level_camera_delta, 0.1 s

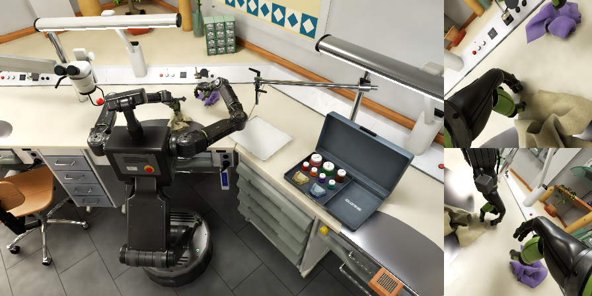R -209 1114 1551, -29 94 19, -78 -35 52, 28, tips 15 25 124, 24 68 125, 6 68 125, -10 40 66, -21 39 60. L -374 1217 1546, 0 100 1, -7 1 -100, 28, tips 15 -26 124, 24 -68 126, 6 -68 125, -10 -40 66, -22 -39 60. Base. Camera 1235, -4 71 70, 100 6 0

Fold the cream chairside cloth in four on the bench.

R500500500500500500501t500500500i500500500m500500500l500500500 L500503500500500500501t500500500i500500500m500500500r500500500l500500500 B500500500
